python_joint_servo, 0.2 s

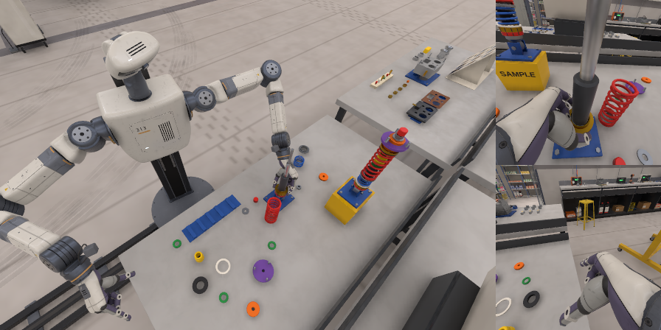R joints 54 69 -53 111 61 -50 76, 595 -272 195, 20 57 -80, 94 -34 0, 72, tips 15 -12 123, 15 106 124, 6 43 74, -10 40 66, -21 39 60. L joints 41 96 -72 116 47 -10 92, 477 393 93, 26 -58 -77, -91 -42 0, 34, tips 16 -14 125, 15 -81 125, 6 -44 66, -10 -40 59, -21 -40 54. Torso joints 597. Base. Camera 852 -33 987, -51 32 -80, 51 86 3
right.servo_j([0.950, 1.204, -0.933, 1.940, 1.061, -0.864, 1.330])
right.gripper.move(0.072)
right.move_thumb(0.015, -0.012, 0.123)
right.move_index(0.015, 0.106, 0.124)
right.move_middle(0.006, 0.043, 0.074)
right.move_ring(-0.010, 0.040, 0.066)
right.move_little(-0.021, 0.039, 0.060)
left.servo_j([0.711, 1.677, -1.248, 2.021, 0.819, -0.182, 1.599])
left.gripper.move(0.034)
left.move_thumb(0.016, -0.014, 0.125)
left.move_index(0.015, -0.081, 0.125)
left.move_middle(0.006, -0.044, 0.066)
left.move_ring(-0.010, -0.040, 0.059)
left.move_little(-0.021, -0.040, 0.054)
torso.move(0.597)
base.move(0.000, 0.000, 0.000)

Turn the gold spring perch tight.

right.servo_j([0.950, 1.204, -0.933, 1.941, 1.060, -0.865, 1.331])
right.move_index(0.016, 0.106, 0.124)
right.move_middle(0.006, 0.044, 0.074)
left.servo_j([0.505, 1.681, -1.051, 1.979, 1.318, -0.128, 1.080])
left.gripper.move(0.019)
left.move_thumb(0.016, -0.029, 0.123)
left.move_index(0.016, -0.067, 0.124)
left.move_middle(0.006, -0.044, 0.064)
left.move_ring(-0.010, -0.041, 0.058)
left.move_little(-0.021, -0.041, 0.052)
